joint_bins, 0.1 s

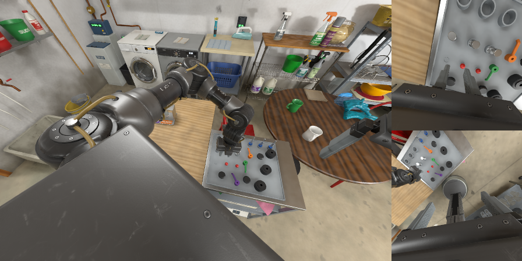R joints 158 15 -126 125 -40 46 -160, 367 -124 1359, 0 0 -100, 0 -100 0, 110. L joints 82 19 -111 104 -70 -14 30, 449 146 952, 1 1 -100, 58 -81 -1, 33. Torso joints 901. Base. Head 42 53. Camera 106 48 1589, 45 40 -80, 66 -75 0

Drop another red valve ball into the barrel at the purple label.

128 128 128 128 128 128 128 255 123 123 127 120 131 126 126 77 128 128 128 128 128 128
